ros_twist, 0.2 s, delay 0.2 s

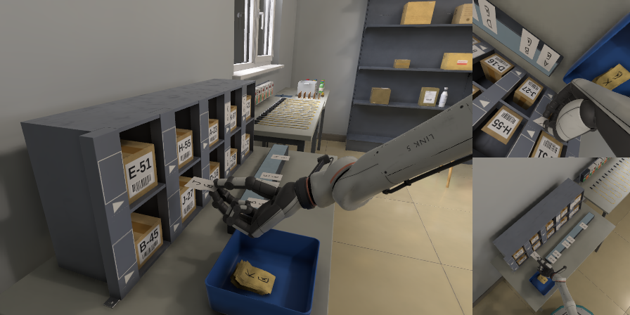R 700 -87 171, 96 19 21, 20 3 -98, 1, tips 22 54 176, 33 76 177, 9 76 178, -14 58 91, -30 55 82. Base. Camera 357 410 485, 48 -80 -36, -85 -52 1

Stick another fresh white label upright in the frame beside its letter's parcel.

twist: {linear: {x: 0.061, y: 0.023, z: 0.001}, angular: {x: 0.00, y: 0.00, z: 0.00}}
gripper: {position: 0.000}
thumb: {thumb_x: 0.000, thumb_y: 0.000, thumb_z: 0.000}
index: {index_x: 0.000, index_y: 0.000, index_z: 0.000}
middle: {middle_x: 0.000, middle_y: 0.000, middle_z: 0.000}
ring: {ring_x: 0.000, ring_y: 0.000, ring_z: 0.000}
little: {little_x: 0.000, little_y: 0.000, little_z: 0.000}
cmd_vel: {linear: {x: 0.000, y: 0.000}, angular: {z: 0.00}}
